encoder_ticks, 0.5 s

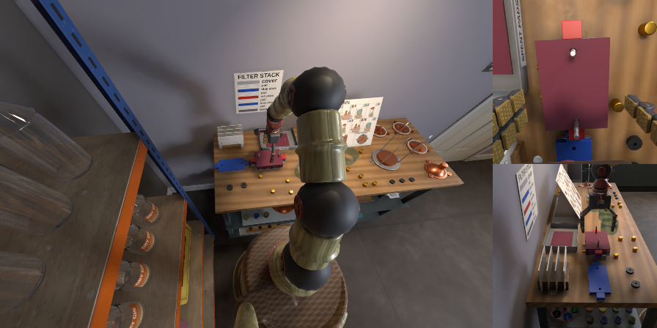R joints 17 21 31 89 1 40 85, 582 -165 120, -1 1 -100, -98 22 1, 125. Torso joints 265. Base. Camera 43 164 925, 52 -19 -83, -34 -94 0
2240,2283,2397,3061,2058,2502,3018,125,265,0,0,2048

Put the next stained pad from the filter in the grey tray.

2242,2327,2422,3047,2049,2445,3022,125,265,0,0,2048
